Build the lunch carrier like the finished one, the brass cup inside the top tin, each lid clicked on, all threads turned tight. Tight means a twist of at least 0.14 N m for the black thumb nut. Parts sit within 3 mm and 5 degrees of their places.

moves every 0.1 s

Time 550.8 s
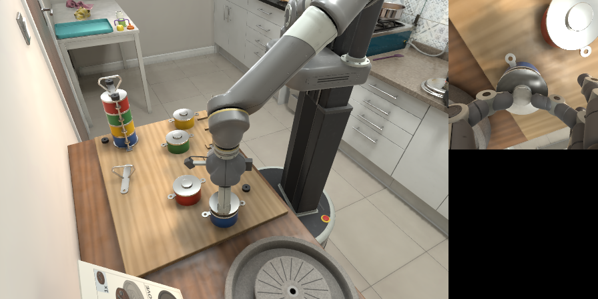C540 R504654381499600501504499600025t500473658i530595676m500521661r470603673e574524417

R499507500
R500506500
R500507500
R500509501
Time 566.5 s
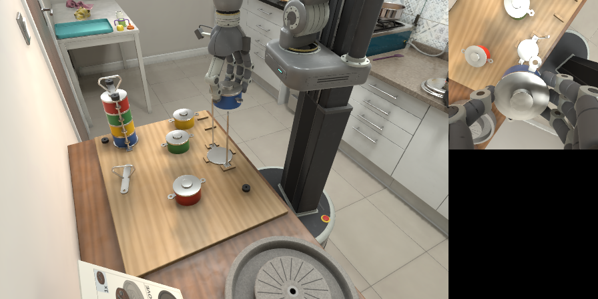C540 R506597438502600499561499579077t500447676i530536678m500547678r470537678e590482458

R492513525501511500500
R494514516501508500500e491503491
R496509508501504500500e494502495
Re499501498
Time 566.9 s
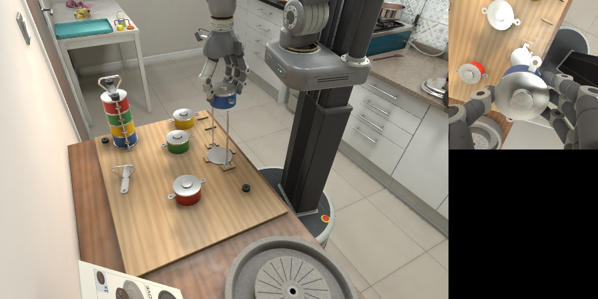C540 R503603446502600500571498571077t500447676i530536678m500547678r470537678e586483454

hold
hold
hold
R497507502
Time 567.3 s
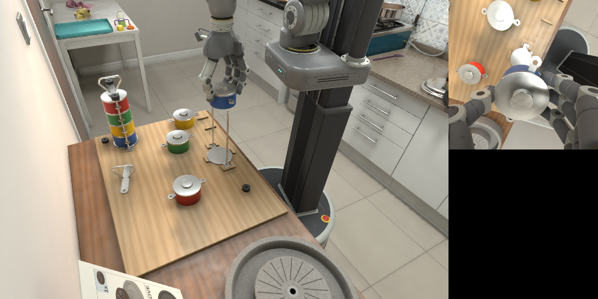C540 R503603446502600500571498571077t500447676i530536678m500547678r470537678e587483454

R495513504501500501500
R495515503
R498513501
R500510501
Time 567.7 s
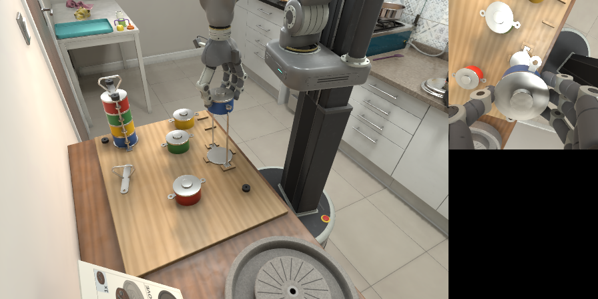C540 R502609447502600501571498571077t500447676i530536678m500547678r470537678e583485450

R500508501
R500507500
R500506500
R500505500
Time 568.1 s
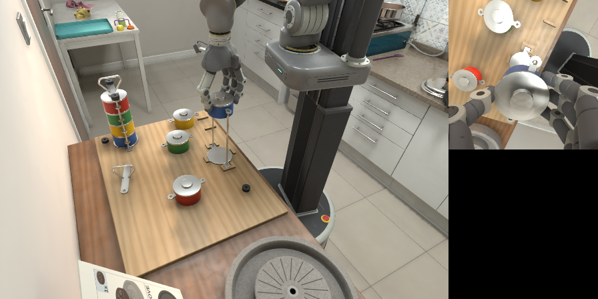C540 R501612447501600501571498571077t500447676i530536678m500547678r470537678e582486449

R500505501
R500503501
hold
hold
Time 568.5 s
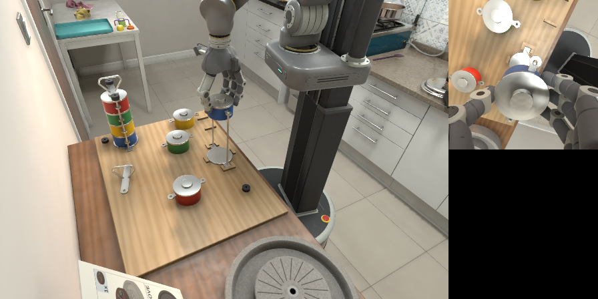C540 R501614447501600501571498571077t500447676i530536678m500547678r470537678e581487448

R500510500
R500521500
R500531500
R500538500
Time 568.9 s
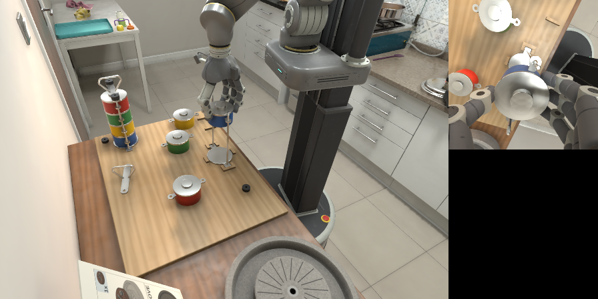C540 R502622447502600501571498571077t500447676i530536678m500547678r470537678e577490443

R500545501
R500549501
R500546501
R500541501
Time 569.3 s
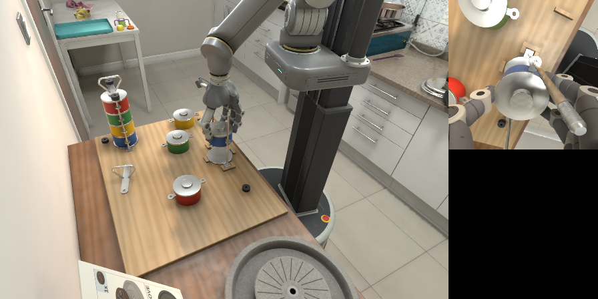C540 R501643447502600502571498571077t500447676i530536678m500547678r470537678e565501432

R500532501
R500525500
R500518500
R500513500
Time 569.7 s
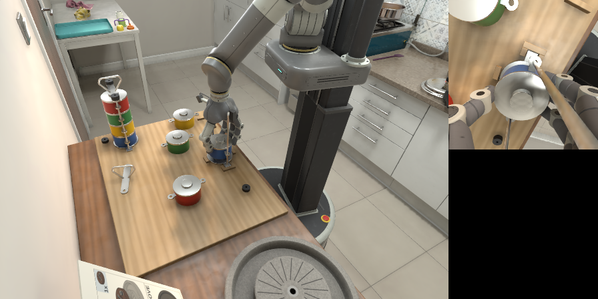C540 R501655447502600501571498571077t500447676i530535678m500547678r470537678e559509427

R500510500
R500507500
R500503500
hold
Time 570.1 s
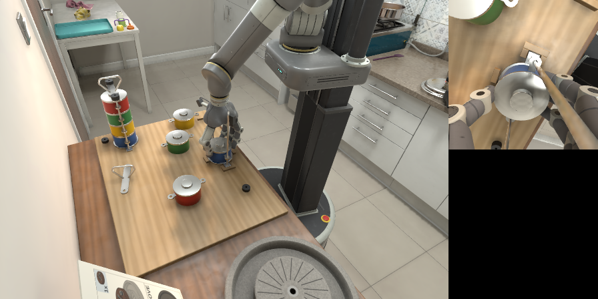C540 R501658447501600501571498571077t500447676i530535678m500547678r470537678e557511425

hold
R500501501t500513499i500493498m500493499r500492498
Rt500501500i500499500m500499500r500499500
Rt500499500i500502500m500502500r500502500
Rt500498500i500503500m500503500r500503500
Rt500497500i500504500m500504500r500504500
Rt500493500i500512500m500507500r500512500
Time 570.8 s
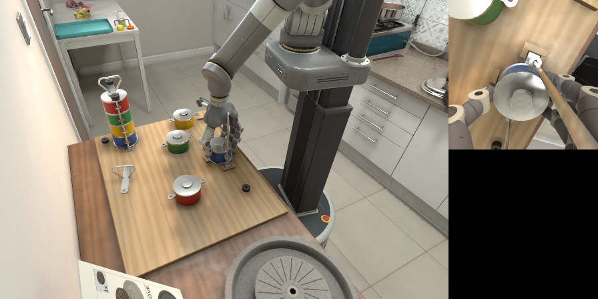C540 R501659447501600501571498571084t500443676i530539678m500550678r470540678e557511425

Rt500489500i500520500m500509500r500518500
Rt500494500m500506500
Rt500499500
Rt500504500
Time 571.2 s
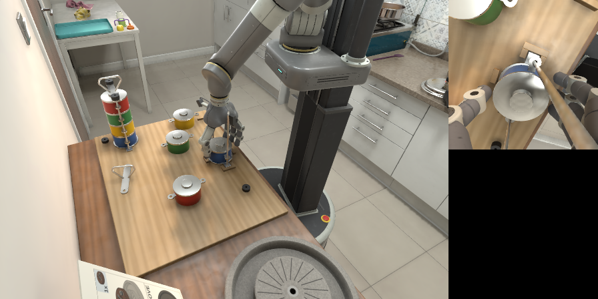C540 R501659447501600501571498571099t500436676i530557678m500557678r470557678e557511425

R500494500i500501500
R500485500
R500474500t500500501i500502500m500502500r500502500
R500465500t500499500
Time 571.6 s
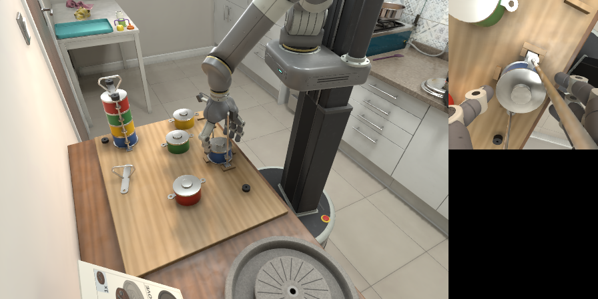C540 R501652447501600501571498571096t500439676i530558678m500558678r470558678e560506428

R500457500i500501500
R501452500
R500449500
R500448500
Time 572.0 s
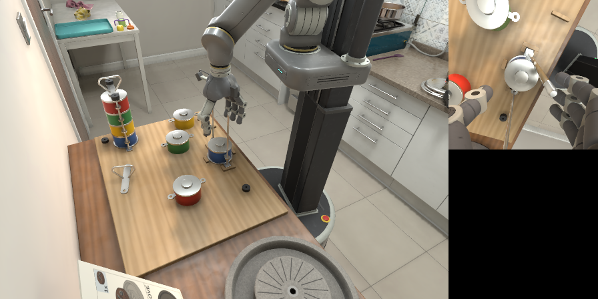C540 R502632447501600500571499571098t500438676i530559678m500559678r470559678e571493440

R496455504501497500500
R489471513502492502500
R483486519503487503500
R482496520504484504500
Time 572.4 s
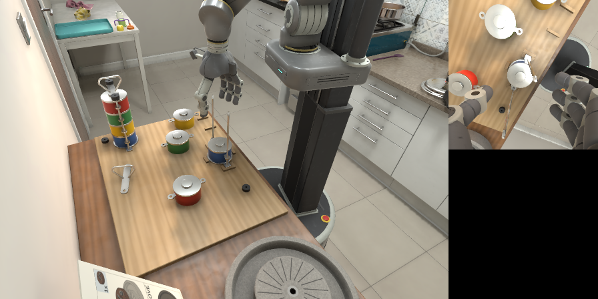C540 R498618452498600502562499578098t500438676i530559678m500559678r470559678e575485449

R482501520504483505500
R483504519504483505500
R484504517505483504500
R484504516505483504500
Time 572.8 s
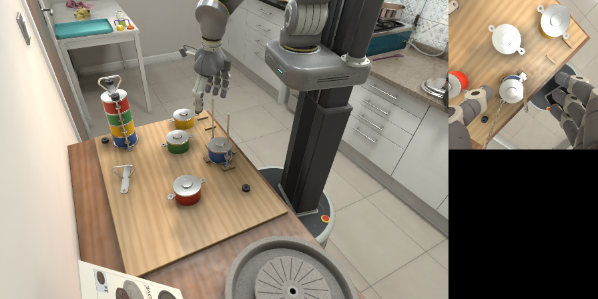C540 R490619461491599507540497592098t500438676i530559678m500559678r470559678e569484451

R485505515505484505500
R485506515506484505500
R485506515506484504500
R486507514506483503500
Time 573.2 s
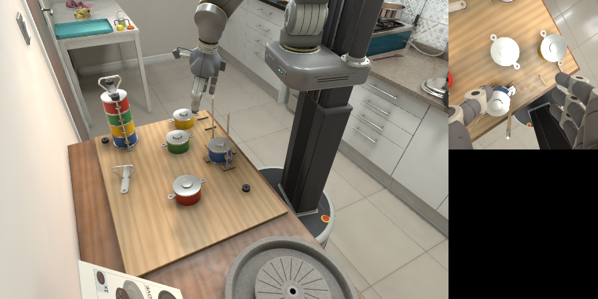C540 R483621467482598512515491598098t500438676i530559678m500559678r470559678e564484452

R486508514507483503500
R487508515507484503500
R488509514507484503500
R489511515507484503500
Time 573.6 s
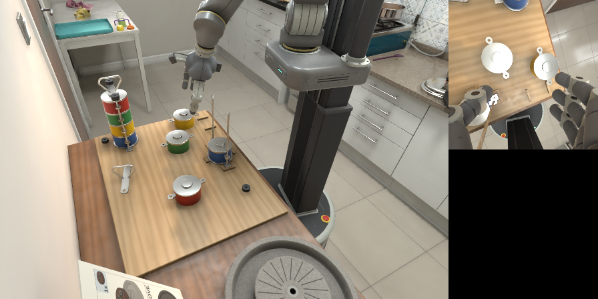C540 R477625474475595517490480598098t500438676i530559678m500559678r470559678e558484452

R490512516508484503500
R492512516508485503500
R493513516508485502500
R493514517509484502500
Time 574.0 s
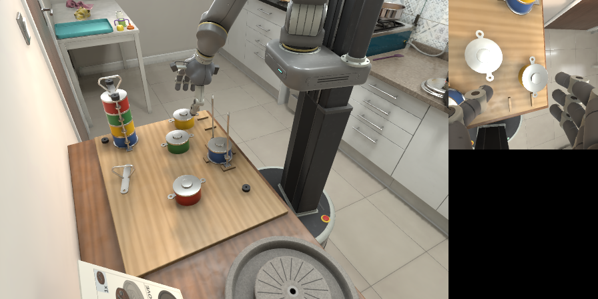C540 R473631481467592521468468589098t500438676i530559678m500559678r470559678e550486452

R494515518509484502500
R496516519509485502500
R496518521510485501500
R496519522510485501500
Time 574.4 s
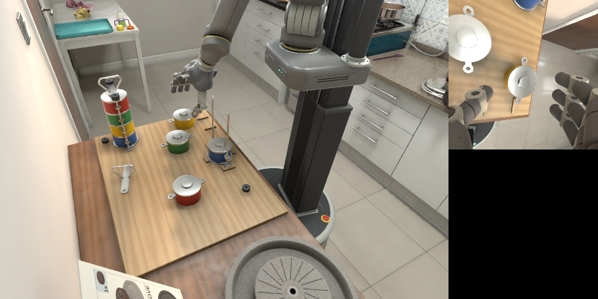C540 R470638490459588525449455573098t500438676i530559678m500559678r470559678e540491451

R495517518506489498500
R494512512499494493500
R492507508495498490500
R493504506494500490500
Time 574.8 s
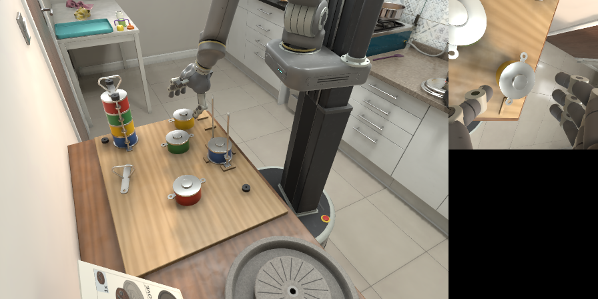C540 R468644496464590523437458566098t500438676i530559678m500559678r470559678e528491459

R494503503493500490500
R495503503493500489500
R494503504493500488500
R494504504492500488500
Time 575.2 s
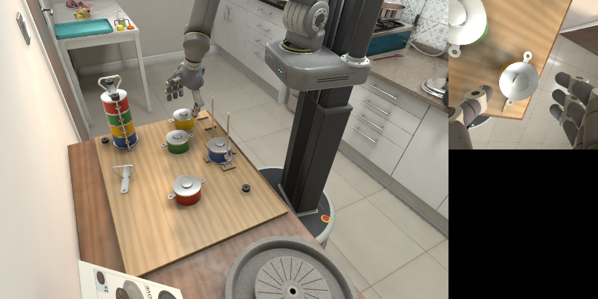C540 R465646497479597514432476569098t500438676i530559678m500559678r470559678e519489478

R494505503492500488500e480503537
R494507504491500486500e478509533
R495508502492500487500e479511530
R497504502495500493500e488507518
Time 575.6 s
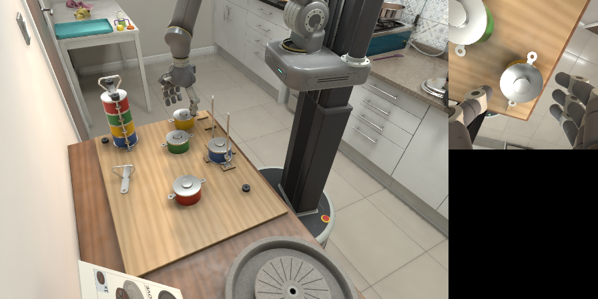C540 R463649498498600502429497570098t500438676i530559678m500559678r470559678e510492492

hold
hold
hold
R500509499
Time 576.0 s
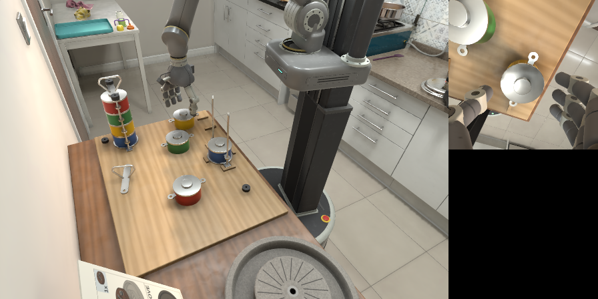C540 R463649498500600500429500570098t500438676i530559678m500559678r470559678e509492493

R501518498
R500520498
R500518500
R500514501
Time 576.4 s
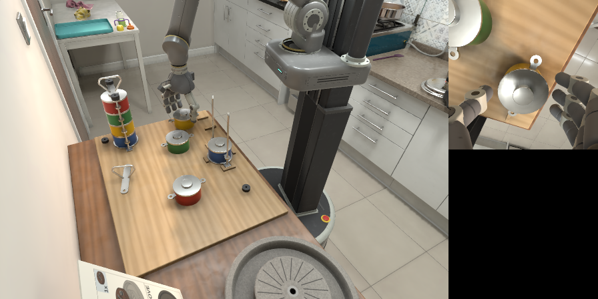C540 R463657497500600500429500570098t500438676i530559678m500559678r470559678e503497493

R500511501
R500506500
hold
hold
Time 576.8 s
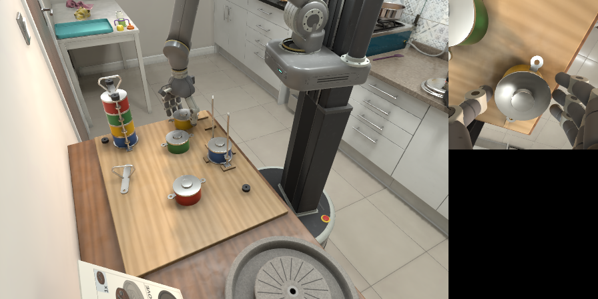C540 R463660498500600500429500571098t500438676i530559678m500559678r470559678e501500494

Rt500506500i500495500m500495500r500495500
hold
Rm500495500r500495500
Ri500495500m500495500r500495500
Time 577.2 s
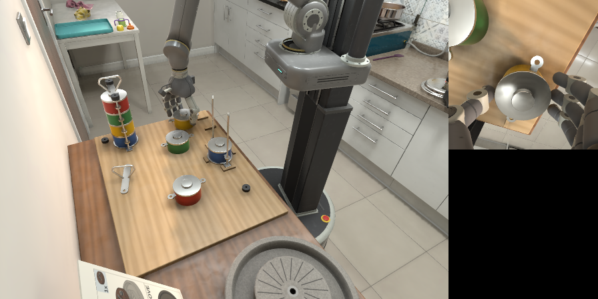C540 R463660498500600500429499571089t500443676i530555678m500555678r470555678e501499494

Ri500495500m500495500r500495500
Rt500502500i500495500m500495500r500495500
Rt500505500i500495500m500495500r500495500
Rt500505500i500495500m500495500r500495500
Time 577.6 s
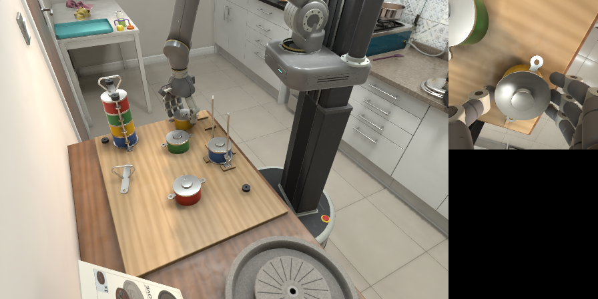C540 R463660498500600500429499571082t500445676i530550678m500550678r470549678e501499494

Rt500501500i500495500m500501500r500495500
Ri500495500m500501500r500495500
Ri500495500r500495500
Ri500495500r500495500
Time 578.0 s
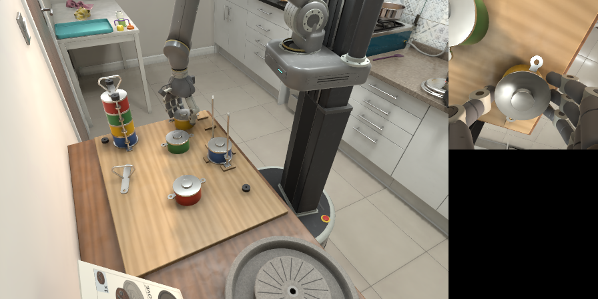C540 R463660498500600500429499571082t500445676i530544678m500551678r470544678e501499494

Ri500495500r500495500
Ri500495500r500495500
Ri500495500r500495500
Ri500499500r500499500
Rt500510500i500496499m500495500r500496499
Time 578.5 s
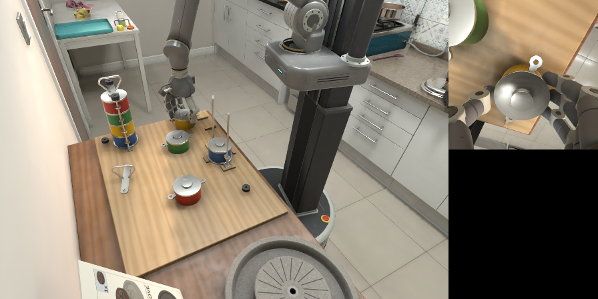C540 R463660498500600500429499571083t500445676i530539678m500550678r470539678e501499494

Rt500520498i500492498m500490499r500492498
Rt500528496i500488497m500487499r500487497
Rt500526496i500488497
R500498500t500526496i500486497m500485498r500485497
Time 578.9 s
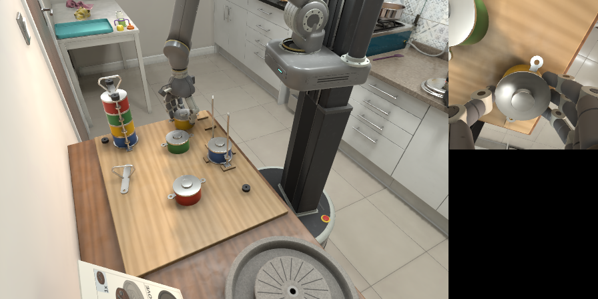C540 R463660498500600500429499571077t500448676i530538678m500549678r470538678e501499494

R500496500
R500491500
R501487500
R501482500
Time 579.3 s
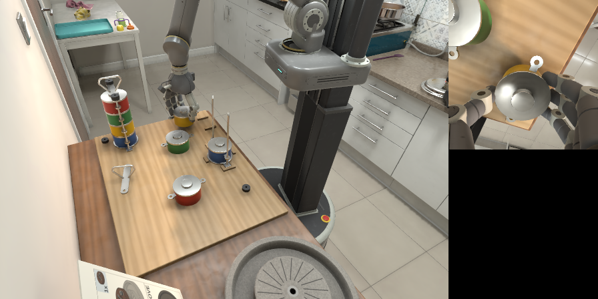C540 R464656498500600500429499570077t500448676i530538678m500549678r470538678e504497493

R500478500
R500481500
R500491500
hold
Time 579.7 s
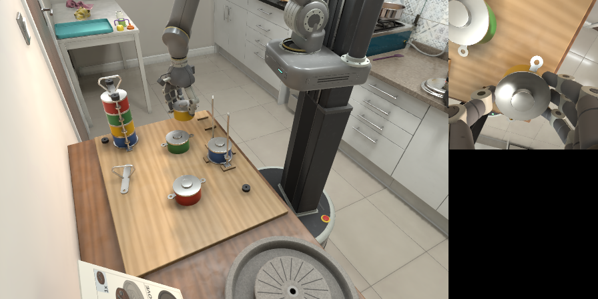C540 R464650498499600500429499570077t500448676i530538678m500549678r470538678e509492493

hold
hold
R503482499500494500500
R506465498500487500500
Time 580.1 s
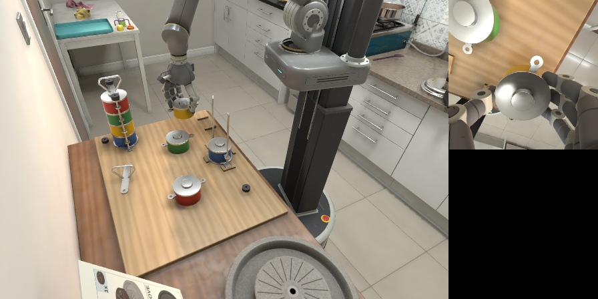C540 R464645497499600500425499566077t500448676i530538678m500549678r470538678e511490493

R511458496500484500500
R515461494500483499500
R516464492500482499500
R517466490500481499500
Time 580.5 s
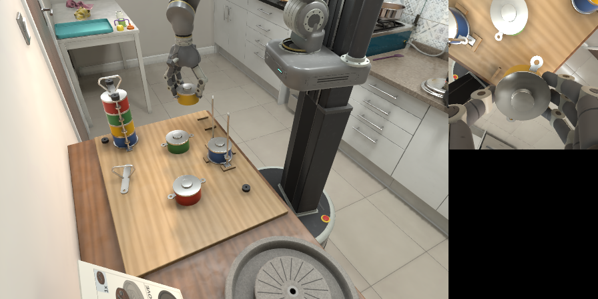C540 R471628494499600500410499543077t500448676i530538678m500549678r470538678e527479496

R519469489500481499500
R519471489500482500500
R518473488500482500500
R519474487500482499500
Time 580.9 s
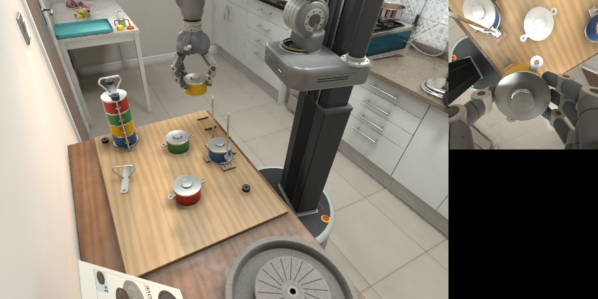C540 R479615489499600500401499516077t500448676i530538678m500549678r470538678e543473498

R519475486500482499500
R519477484500482499500
R519478482500482499500
R519479481500482500500
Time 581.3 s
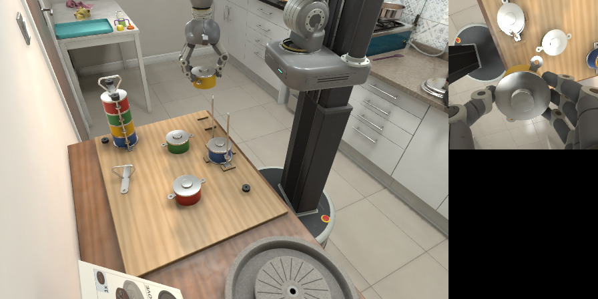C540 R487605482499600500401499488077t500448676i530538678m500549678r470538678e557469501

R519480479500482500500
R518482476500482499500
R516485472500482499500
R514489468500482499500
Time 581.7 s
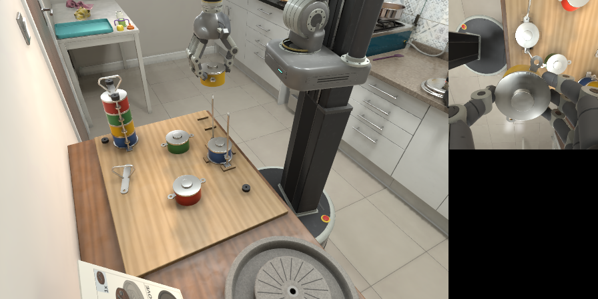C540 R495597470499600500408499461077t500448676i530538678m500549678r470538678e567468502

R512493465500482500500
R510499463500482500500
R507506462500483499500
R503511463500485499500
